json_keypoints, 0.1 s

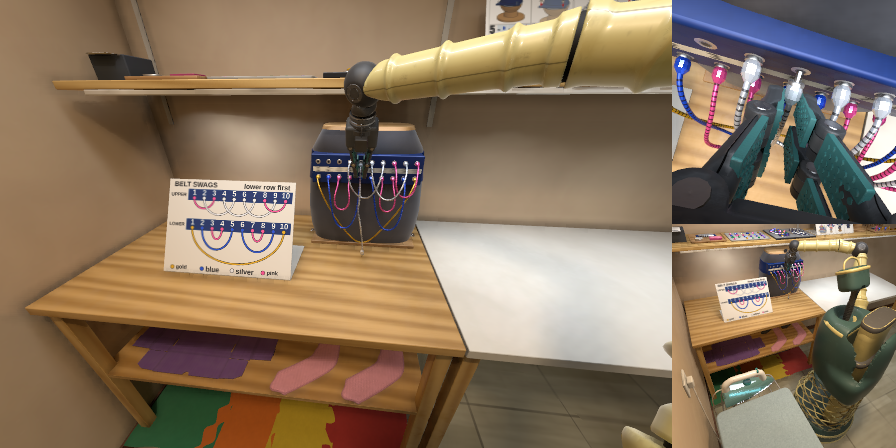R 805 -194 1113, 43 -12 -89, -28 -96 0, 12. Head -9 28. Camera 140 -15 1289, 87 -14 -47, -16 -99 0
{"arm": {"points": [753.2, -178.9, 1220.1, 809.7, -178.1, 1113.1, 800.8, -209.1, 1113.0]}, "head": [-0.157, 0.489]}

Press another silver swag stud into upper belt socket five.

{"arm": {"points": [752.5, -179.1, 1227.1, 809.5, -179.9, 1120.5, 801.4, -208.1, 1120.3]}}
